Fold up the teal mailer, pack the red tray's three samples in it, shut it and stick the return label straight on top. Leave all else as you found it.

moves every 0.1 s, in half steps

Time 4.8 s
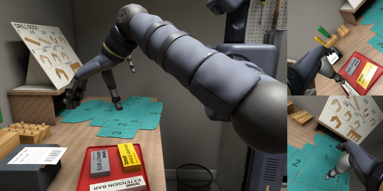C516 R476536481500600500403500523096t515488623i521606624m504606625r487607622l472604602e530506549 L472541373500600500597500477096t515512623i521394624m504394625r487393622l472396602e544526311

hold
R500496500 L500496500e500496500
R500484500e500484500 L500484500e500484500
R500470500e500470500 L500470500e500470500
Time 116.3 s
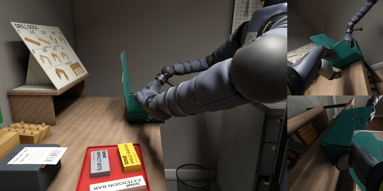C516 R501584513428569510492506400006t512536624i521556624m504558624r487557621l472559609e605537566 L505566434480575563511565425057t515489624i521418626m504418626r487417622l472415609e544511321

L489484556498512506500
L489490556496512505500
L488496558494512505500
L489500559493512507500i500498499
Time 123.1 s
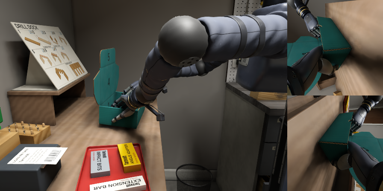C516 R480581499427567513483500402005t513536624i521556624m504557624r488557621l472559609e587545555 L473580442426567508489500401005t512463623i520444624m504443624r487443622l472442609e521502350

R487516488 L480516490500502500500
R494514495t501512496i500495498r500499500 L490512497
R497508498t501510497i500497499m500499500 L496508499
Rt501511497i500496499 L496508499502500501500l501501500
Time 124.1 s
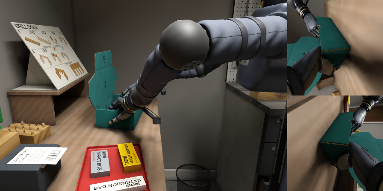C516 R479583498428568514481500402005t513536624i521556624m504557624r488557621l472559609e585546553 L471582441427567509488500401005t512463623i520444624m504443624r487443622l473443609e521504350

Lt502486495l500501500e507526490
Le513542482
Le516546477
Lt502485495l500501500e518548478
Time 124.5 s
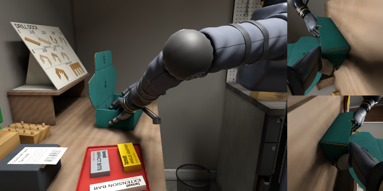C516 R479583498428568514481500402005t513536624i521556624m504557624r488557621l472559609e585546553 L471582441427567509488500401005t512464623i520444624m504443624r487443622l472443609e523510347

Le520550480
Le522556484
Le523556485
Rt500515495 Le524556488
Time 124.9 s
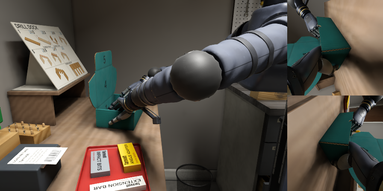C516 R479583498428568514481500402005t513536624i521556624m504557624r488557621l472559609e585546553 L471582441427567509488500401005t512464623i520444624m504443624r487443622l472443610e527519344

Le524554490
Rt499515495 Le527558493
Le530562497
Lt501485495e532564501
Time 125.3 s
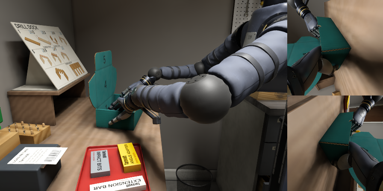C516 R479583498428568514481500402005t513536624i521556624m504557624r488557621l472559609e585546553 L471582441427567509488500401005t512464623i520444624m504443624r487443622l472443610e532531342

Le532560503
hold
hold
hold
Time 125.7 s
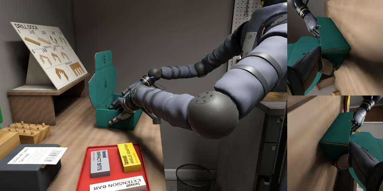C516 R479583498428568514481500402005t513536624i521556624m504557624r488557621l472559609e585546553 L471582441426567509488500401005t511464623i520444624m504443624r487443622l472443610e536538343

R498508499500502503500 L496504499
R498510499 L497502498t501489497i500504499
R500512497502504504500t499514495 Lt500496499i500501500m500501500r500501500
R500514497502504504500 L497500500t500501500i500499500m500499500r500499500l500499500
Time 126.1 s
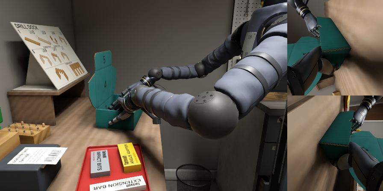C516 R479583498428568516478500402005t512536624i521556624m504557624r488557621l472559609e585547552 L471582441427567508488500401006t512464624i520443624m504443625r487442622l472443610e536537343

R498516499500504503500 L497498500t500502500i500498500m500498500r500498500l500498500
R498518499500506503500 L497496500502502501500t500499500i500501500m500500499r500500499l500499500
R500518500 L498496499t500500499i500499500m500499500r500499500l500499500
R500518500502504504500 L500490500500502497500t500503499i500497500m500496500r500496500l500496500
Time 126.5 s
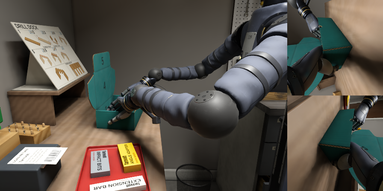C516 R479584498430569517475499403005t512536624i521556624m504557624r487558622l472559609e585548551 L471581441427567509488500401010t512466624i520442624m504441624r487441622l472441610e536537342

R502518501 L499474502498504489500t501507500i500492500m500493501r500491500l500493500
R502516501504502505500 L498456503497506480500t502506501i500493501m500495501r500493500l500493500
L502446501495504472500t502504501m500496501r500495500l500493500e473448503
L510444500495502466500t502502500e476452505
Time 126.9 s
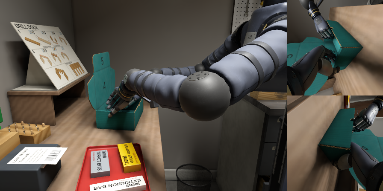C516 R479584497430569519474500403005t512536624i521556624m504558624r487558622l472559609e585549551 L472572441439579509485500401023t514473624i520435625m504435625r487433622l472432610e531528342

L513444499496502465500i500499500m500498500
L513444499496498465500t501501500i500498500
L510450503502490470500
L505458504510484475500m500499500r500499500l500499500
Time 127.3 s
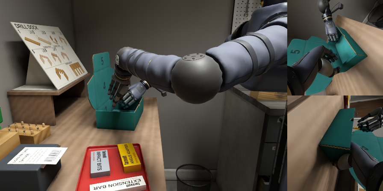C516 R479584497430569519474500403005t512536624i521556624m504558624r487558622l472559609e585549551 L475560441459591508489504401026t515474624i521433625m504433625r487432622l472431610e527519344

L502464504515478479500
L500466503517472480500t500501500m500499500
L500466503517472483500
L499466504517472483500i500499500m500499500l500499500
